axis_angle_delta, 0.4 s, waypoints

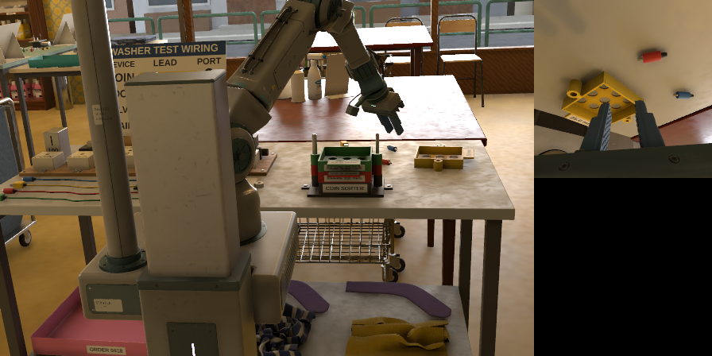R 683 -343 116, 38 -37 -85, 70 72 0, 26. Camera -1064 -281 560, 94 16 -31, 15 -99 -6

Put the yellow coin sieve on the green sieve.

position: 5.6 -5.2 -2.5; rotation: 0.01 -0.04 1.00 30.4
